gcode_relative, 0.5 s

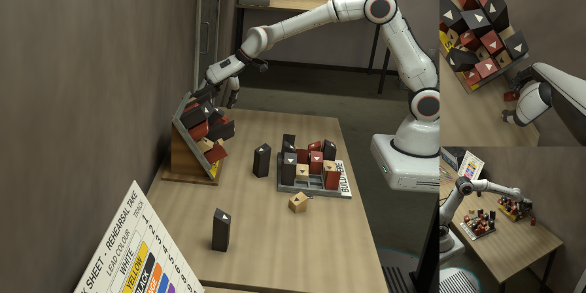R 768 -138 151, 5 -20 -98, 95 31 -1, 66, tips 21 23 177, 34 110 179, 9 110 178, -14 57 94, -31 55 85. Base. Camera 724 1580 814, 1 -90 -44, -100 -4 6

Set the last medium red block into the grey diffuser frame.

G91 G1 X68.8 Y-33.1 Z-22.3 A-2.2 B-0.7 C19.4 S65.6
